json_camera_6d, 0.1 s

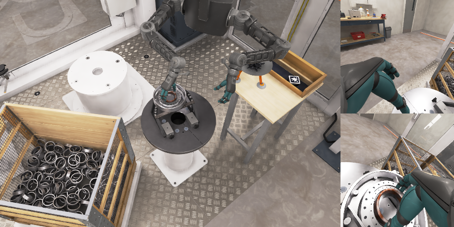R -6 -125 1666, 3 57 82, -67 62 -40, 87, tips 15 -5 124, 24 97 125, 7 97 125, -10 42 59. L 277 -107 1464, -55 53 64, -24 -84 49, 76, tips 15 0 125, 24 -90 125, 7 -92 125, -10 -40 66. Base. Camera 1908, -3 -56 -83
{"right": {"position": [-0.006, -0.125, 1.666], "rotation": [0.739, 0.542, -0.399, -0.673, 0.620, -0.403], "gripper": 0.087, "thumb": [0.015, -0.005, 0.124], "index": [0.024, 0.097, 0.125], "middle": [0.007, 0.097, 0.125], "ring": [-0.010, 0.042, 0.059]}, "left": {"position": [0.277, -0.107, 1.464], "rotation": [-0.800, -0.115, -0.589, -0.239, -0.839, 0.488], "gripper": 0.076, "thumb": [0.015, 0.000, 0.125], "index": [0.024, -0.090, 0.125], "middle": [0.007, -0.092, 0.125], "ring": [-0.010, -0.040, 0.066]}, "base": [0.000, 0.000, 0.000]}

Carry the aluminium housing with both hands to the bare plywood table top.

{"right": {"position": [-0.011, -0.141, 1.649], "rotation": [0.702, 0.559, -0.441, -0.711, 0.593, -0.378], "gripper": 0.094, "thumb": [0.015, -0.008, 0.124], "index": [0.024, 0.102, 0.125], "middle": [0.007, 0.101, 0.125], "ring": [-0.010, 0.041, 0.062]}, "left": {"position": [0.260, -0.105, 1.474], "rotation": [-0.787, -0.073, -0.613, -0.273, -0.849, 0.452], "gripper": 0.061, "thumb": [0.015, -0.004, 0.125], "index": [0.024, -0.077, 0.125], "middle": [0.007, -0.080, 0.125], "ring": [-0.010, -0.040, 0.066]}, "base": [0.000, 0.000, 0.000]}
